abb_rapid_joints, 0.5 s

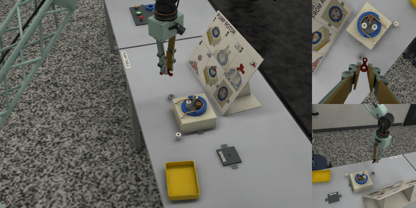R joints -43 55 72 -1 53 -77, 736 646 187, 0 -1 -100, -86 -51 0, 23. Torso joints 207. Camera 437 -581 1140, 14 72 -68, 97 -22 -3
MoveAbsJ [-42.7,54.9,72.2,-0.8,53.4,-77.2], vmax, fine, tool0;
g_MoveTo 22.5;
Set_torso [207.3];

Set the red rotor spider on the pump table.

MoveAbsJ [-46.9,61.5,69.3,0.0,49.4,-73.5], vmax, fine, tool0;
g_MoveTo 0.0;
